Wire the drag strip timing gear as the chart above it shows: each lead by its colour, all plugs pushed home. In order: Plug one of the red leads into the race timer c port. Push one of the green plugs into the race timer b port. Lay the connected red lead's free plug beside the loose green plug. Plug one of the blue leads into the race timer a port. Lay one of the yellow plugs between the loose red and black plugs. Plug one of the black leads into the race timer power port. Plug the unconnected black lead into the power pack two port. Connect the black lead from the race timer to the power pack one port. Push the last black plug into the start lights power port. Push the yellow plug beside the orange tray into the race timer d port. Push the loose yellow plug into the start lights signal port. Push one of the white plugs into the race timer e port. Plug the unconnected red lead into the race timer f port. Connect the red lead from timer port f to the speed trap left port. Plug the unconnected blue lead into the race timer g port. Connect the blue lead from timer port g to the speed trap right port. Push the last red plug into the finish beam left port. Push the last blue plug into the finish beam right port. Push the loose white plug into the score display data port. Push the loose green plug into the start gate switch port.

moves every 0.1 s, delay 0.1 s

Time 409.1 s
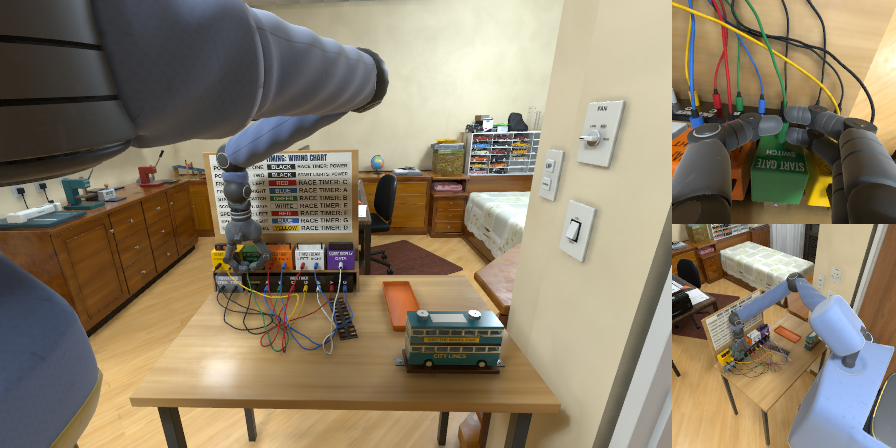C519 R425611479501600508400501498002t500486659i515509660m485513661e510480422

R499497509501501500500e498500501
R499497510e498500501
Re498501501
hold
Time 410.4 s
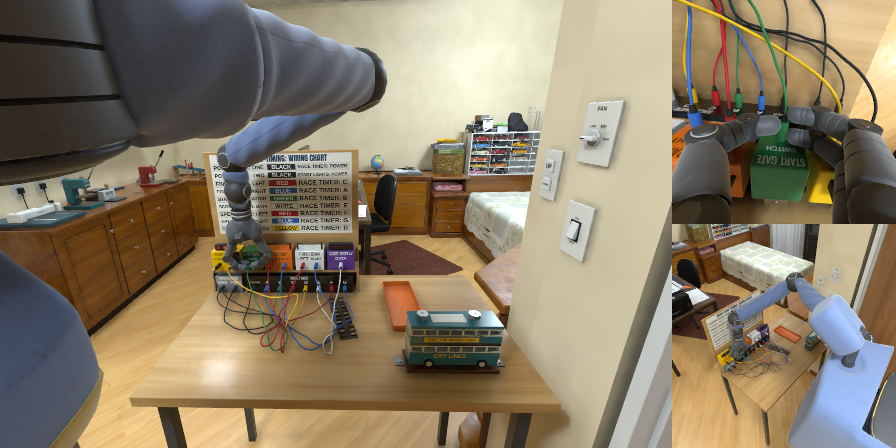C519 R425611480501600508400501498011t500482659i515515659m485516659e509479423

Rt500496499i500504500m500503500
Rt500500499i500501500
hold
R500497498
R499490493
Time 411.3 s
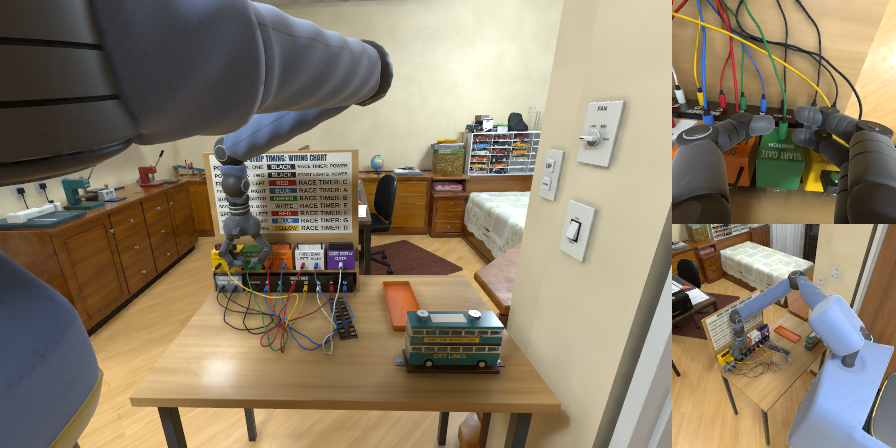C519 R425605475500600509400500499022t500477659i515522660m485521660e513476420

R514474459510502501500e534487479
R526472467514502501500m500506500
R536473478517502500500
R541473485518502500500
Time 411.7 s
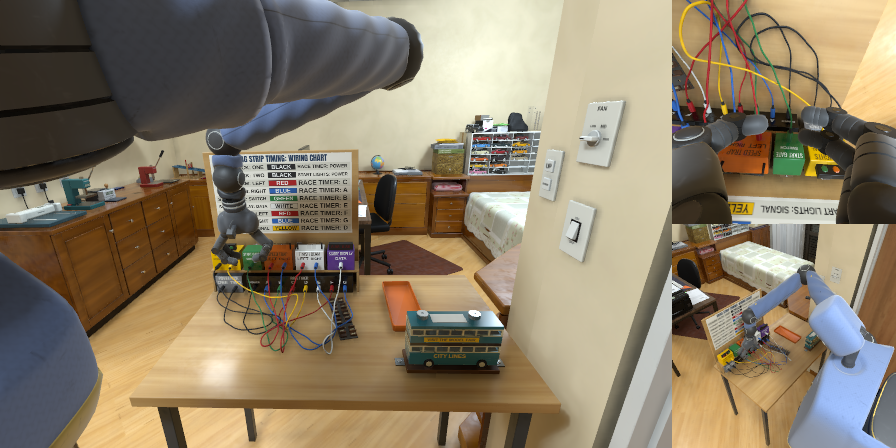C519 R431595460500597525400500501038t500469659i515530660m485529660e527469411

R539475488517501500500e545497463
R531480491514501499500
R521486494510501499500
R510492497505501499500
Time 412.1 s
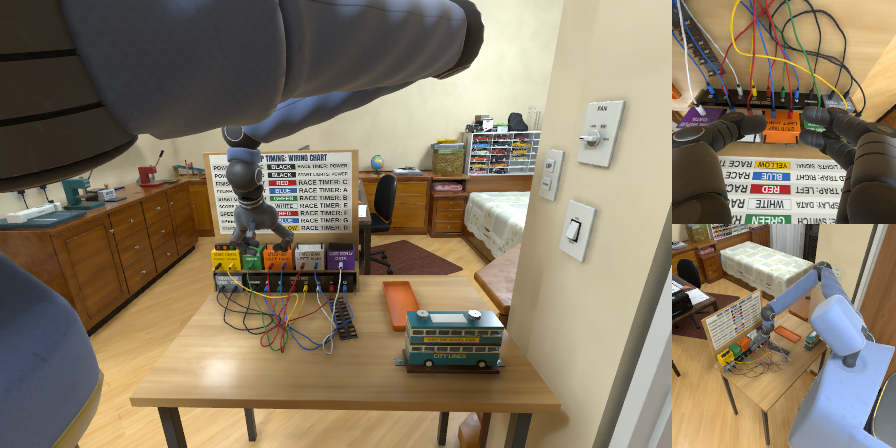C519 R448584455501588548400499503040t500468659i515530660m485530660e545467396

hold
hold
hold
hold
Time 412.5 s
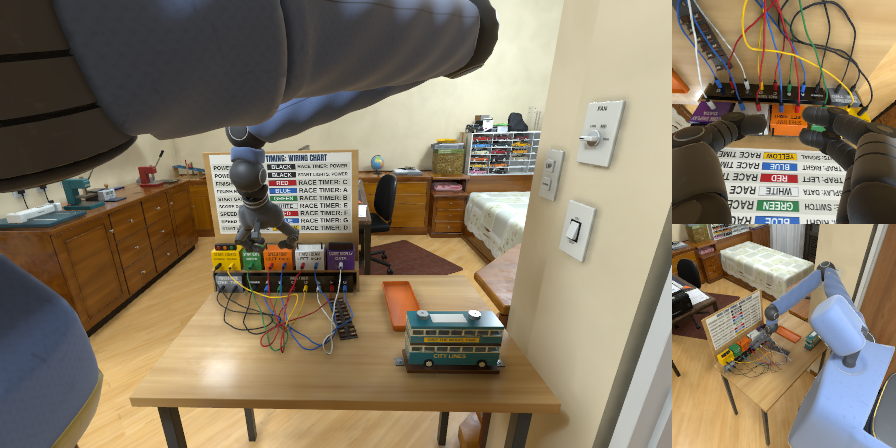C519 R451583455502586551400500504040t500468659i515530660m485530660e548468393

hold
hold
hold
hold
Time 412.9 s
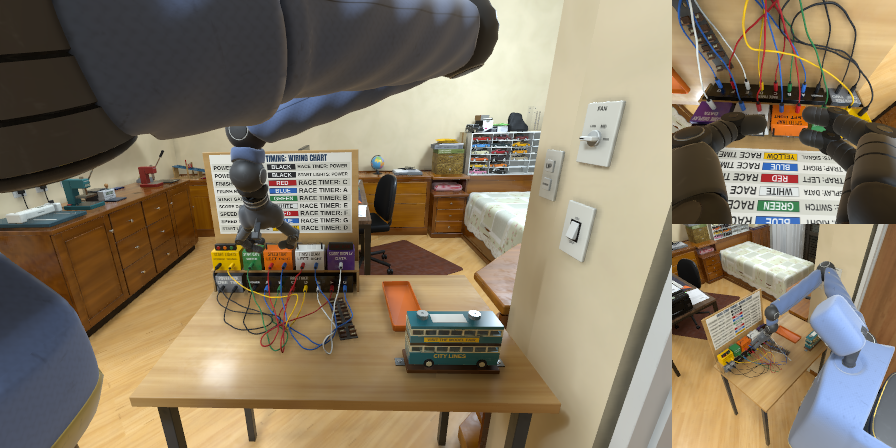C519 R451583454502586551400500504040t500468659i515530660m485530660e548468393

hold
hold
hold
hold
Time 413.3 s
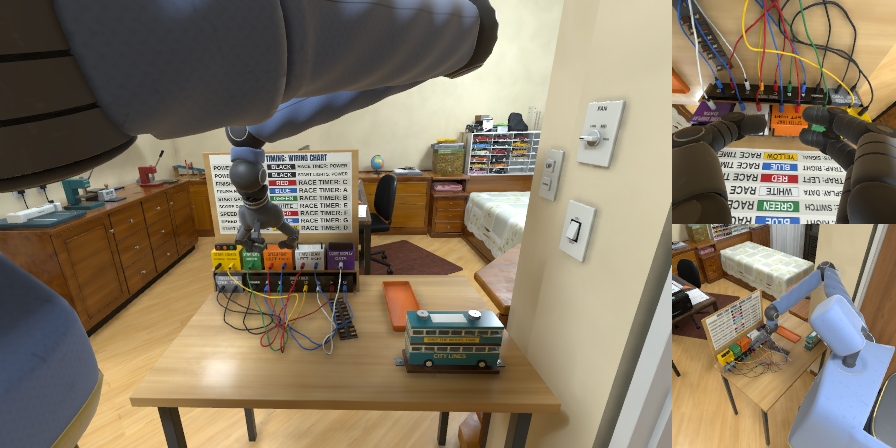C519 R451583454502586551400500504040t500468659i515530660m485530660e548468393

done
